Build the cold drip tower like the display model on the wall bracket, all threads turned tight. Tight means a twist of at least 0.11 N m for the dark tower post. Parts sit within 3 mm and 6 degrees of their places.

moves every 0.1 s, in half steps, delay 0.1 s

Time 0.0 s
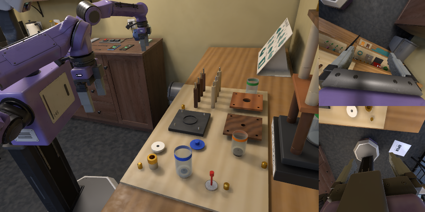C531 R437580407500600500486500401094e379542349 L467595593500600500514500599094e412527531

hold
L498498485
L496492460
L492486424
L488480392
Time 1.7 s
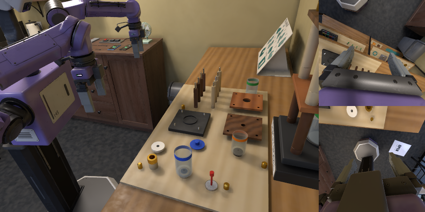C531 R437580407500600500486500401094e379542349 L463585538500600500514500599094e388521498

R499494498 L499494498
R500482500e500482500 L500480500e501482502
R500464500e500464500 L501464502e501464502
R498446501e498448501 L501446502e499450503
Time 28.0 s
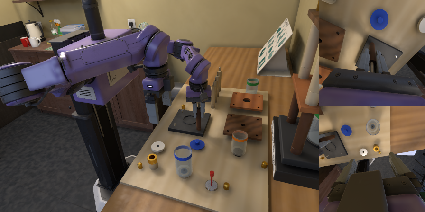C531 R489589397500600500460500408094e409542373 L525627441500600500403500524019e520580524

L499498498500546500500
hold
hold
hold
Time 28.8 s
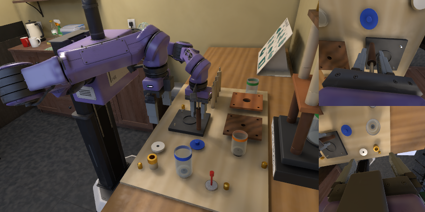C531 R489589397500600500460500408094e409542373 L525626440500600500413500549032e519583523

L500500500500368500500e507470503
L501498502500358500500
L498500501500358500500e505468504
L500500500500358500500
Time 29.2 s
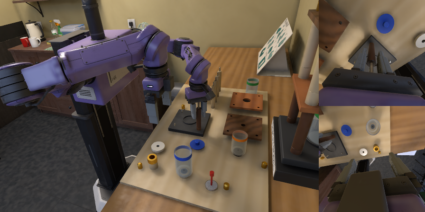C531 R489589397500600500460500408094e409543373 L525626440500600500404500473032e520578524

L500500500500356500500e503466501
L500500500500356500500
L500498500500356500500e501468502
L500498500500356500500
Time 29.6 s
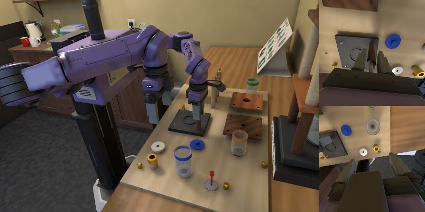C531 R489589397500600500460500408094e409543373 L525627440500600500461500408032e521572524

L500498500500356500500e498464497
L500500500500358500500
L498500501500358500500e495460496
L498500501500358500500e494462494
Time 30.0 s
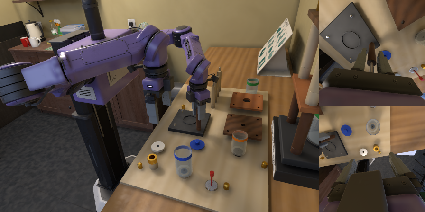C531 R489589397500600500460500408094e409542373 L525626440500600500548500412032e521565524

L500500500500356500500
L500498500500356500500e491464494
L501498502500356500500
L501500502500356500500
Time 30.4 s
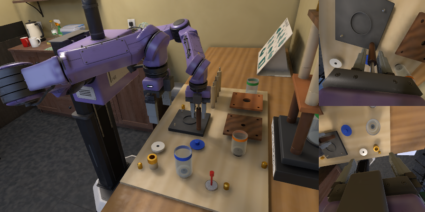C531 R489589397500600500460500408094e409542373 L525626440500600500599500483032e519557523

L500500500500358500500e484458489
L500498500500358500500
L500498500500356500500e481464489
L500498500500356500500
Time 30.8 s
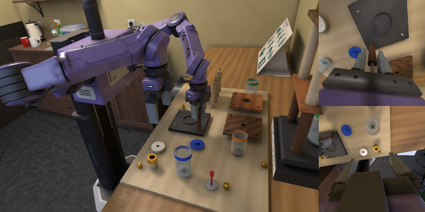C531 R489589397500600500460500408094e409542373 L525626440500600500575500566032e516550521

L500500500500356500500e477464486
L500500500500358500500
L500500500500358500500e472464482
L500498500500358500500
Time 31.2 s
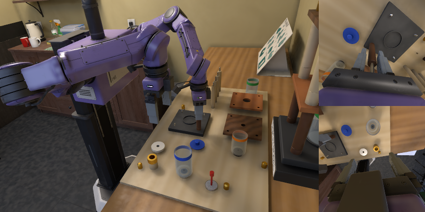C531 R489589397500600500460500408094e409542373 L525627440500600500494500600032e512543518

L500498500500356500500e465466479
L501498502500364500500
L501500502500406500500
hold
